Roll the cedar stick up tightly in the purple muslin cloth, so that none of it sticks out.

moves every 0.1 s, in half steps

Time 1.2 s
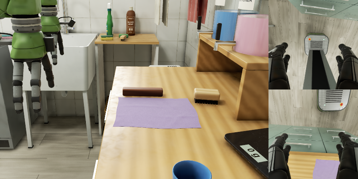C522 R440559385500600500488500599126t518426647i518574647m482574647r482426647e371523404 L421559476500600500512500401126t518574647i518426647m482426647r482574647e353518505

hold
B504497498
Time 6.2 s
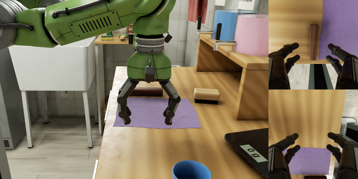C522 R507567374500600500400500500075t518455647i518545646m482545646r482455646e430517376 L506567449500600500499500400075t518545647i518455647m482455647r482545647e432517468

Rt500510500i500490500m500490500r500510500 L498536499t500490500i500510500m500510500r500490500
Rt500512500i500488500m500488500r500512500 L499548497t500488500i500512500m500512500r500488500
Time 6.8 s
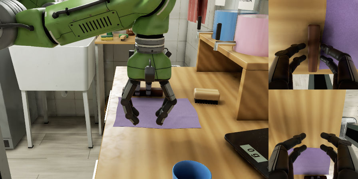C522 R507567374500600499400500500034t518476647i518525646m482525647r482475646e430517376 L506581449499600500499500400032t518523647i518475647m482475647r482525647e431522468

Rt500502500i500499500m500499500r500501500 L496504501t500494500i500512500m500512500r500488500
Rt500501500i500499500m500499500r500501500 Lt500494500i500505500m500505500r500495500
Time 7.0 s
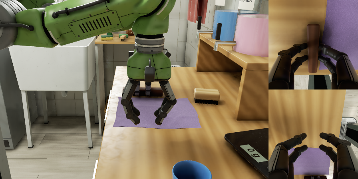C522 R507567374500600500400500500033t518476646i518525646m482525646r482475646e430517376 L506581449500600500499500400025t518520647i518479647m482479647r482520647e431523468

Rt500508498i500489497m500489497r500511497 Lt500497499i500502499m500501499r500499499
Rt500502500i500499500m500499500r500501500 Lt500491497i500510496m500510496r500490496
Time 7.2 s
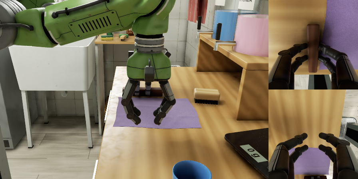C522 R507567374500600500400500500023t518480646i518520645m482520645r482480645e430517376 L506581449500600500499500400025t518519647i518478647m482479647r482520647e431523468

Rt500503499i500496499m500496499r500504499 Lt500485494i500520492m500520492r500480492
Rt500497501i500503502m500503502r500497502 Lt500481491i500527488m500527488r500475489
Lm500526489
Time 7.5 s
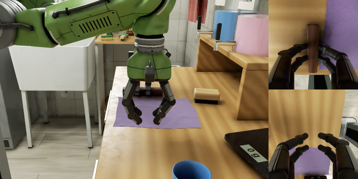C522 R507567374500600500400500500025t518479646i518521646m482521646r482479646e430517376 L506581449500600500499500400022t518518646i518480646m482480646r482518646e431523468

Lt500482492
hold
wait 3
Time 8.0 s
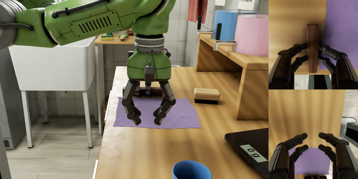C522 R507567374500600500400500500028t518478646i518522647m482522647r482478647e430517376 L506581449500600500499500400022t518517646i518480646m482480646r482518646e431523468

L497496501
hold
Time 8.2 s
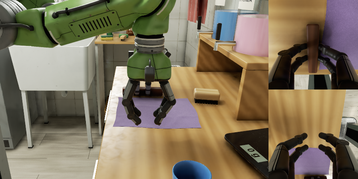C522 R507567374500600500400500500028t518478646i518522647m482522647r482478647e430517376 L506581449500600500499500400022t518517646i518480646m482480646r482518646e431523468

L497498501
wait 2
L500480494500476500500
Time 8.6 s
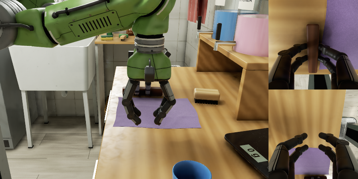C522 R507567374500600500400500500028t518478646i518522647m482522647r482478647e430517376 L505581449500600500499500400022t518517646i518480646m482480646r482518646e431523468

L502460484500448500500
L506452460500422500500
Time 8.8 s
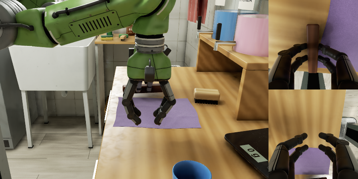C522 R507567374500600499400500500028t518478646i518522647m482522647r482478647e430517376 L506577447500600500518500402022t518517646i518480646m482480646r482518646e432522467

L512456436500404500500
L516468421500398500500
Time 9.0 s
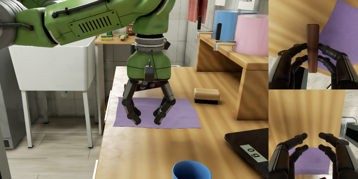C522 R507567374500600499400500500028t518478646i518522647m482522647r482478647e430517376 L507572440500600500552500414022t518517646i518480646m482480646r482518646e435521465

R498498499 L516482414500396500500
L515496416500400500500
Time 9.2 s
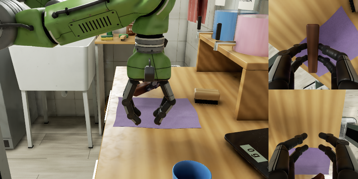C522 R507567374500600499400500500028t518478646i518522647m482522647r482478647e430517376 L510570431500600500581500441022t518517646i518480646m482480646r482518646e439520460

Re500486500 L512508426498406499500
L509520446498422499500
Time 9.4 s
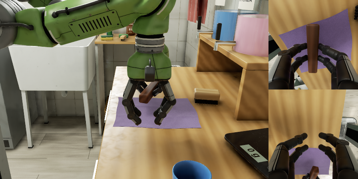C522 R507567374500600499400500500028t518478646i518522647m482522647r482478647e430516376 L511571422500600501596501473022t518517646i518480646m482480646r482518646e443520456

L505524468498442499500
L501516485499468497500
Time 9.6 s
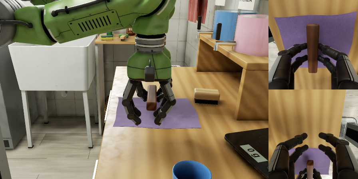C522 R507567374500600500400500500028t518478646i518522647m482522647r482478647e430515376 L512574418499600500600501496022t518517646i518480646m482480646r482518646e445520453

hold
hold
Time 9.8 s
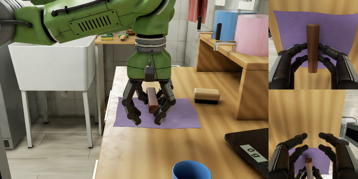C522 R507567374500600500400500500028t518478646i518522647m482522647r482478647e430515376 L513575417500600500600500500022t518517646i518480646m482480646r482518646e444520453

hold
hold
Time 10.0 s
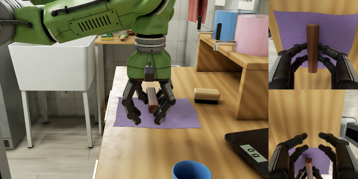C522 R507567374500600500400500500028t518478646i518522647m482522647r482478647e430515376 L513575418500600500600500500022t518517646i518480646m482480646r482518646e444520453

hold
L499512502
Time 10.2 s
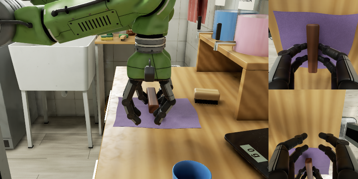C522 R507567374500600500400500500028t518478646i518522647m482522647r482478647e430515376 L513575418500600500600500500022t518517646i518480646m482480646r482518646e444520453

L501524503t500487495i500520492m500520492r500482493
L501524503t500496498i500507498m500507498r500494498
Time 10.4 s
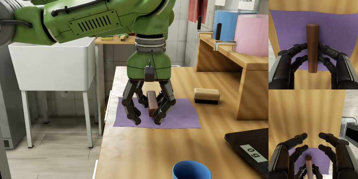C522 R507567374500600500400500500028t518478646i518522647m482522647r482478647e430515376 L513578418500600500600500500022t518518646i518479646m482480646r482519646e444521453

L500518500t500501500i500499500m500499500r500501500
L497512501t500501500m500499500r500501500
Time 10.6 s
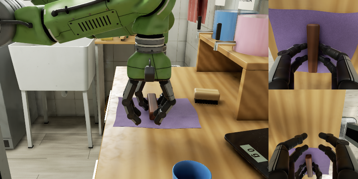C522 R507567374500600500400500500028t518478646i518522647m482522647r482478647e430515376 L513580417500600500600500500025t518519647i518478647m482479647r482520646e444521453

L497506501t500501500i500498500m500498500r500501500
Lt500502500i500498500m500498500r500502500
